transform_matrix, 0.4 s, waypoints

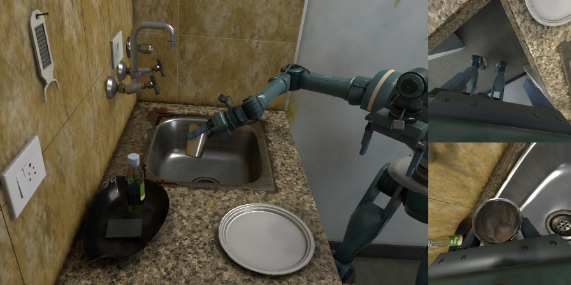R 514 -591 937, 61 -56 -56, -77 -26 -58, 67. L 347 -63 1059, 0 0 -100, 0 -100 0, 110. Camera 1224 161 1554, -62 -58 -52, -71 70 7
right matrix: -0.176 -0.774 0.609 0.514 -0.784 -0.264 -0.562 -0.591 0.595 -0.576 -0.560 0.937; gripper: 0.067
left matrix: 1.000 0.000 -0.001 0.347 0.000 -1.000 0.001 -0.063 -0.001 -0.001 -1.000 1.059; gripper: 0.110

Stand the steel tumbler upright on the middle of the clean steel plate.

right matrix: 0.365 -0.685 0.631 0.535 -0.483 -0.718 -0.501 -0.523 0.796 -0.122 -0.593 0.967; gripper: 0.058
left matrix: 1.000 0.000 -0.001 0.347 0.000 -1.000 0.000 -0.063 -0.001 0.000 -1.000 1.059
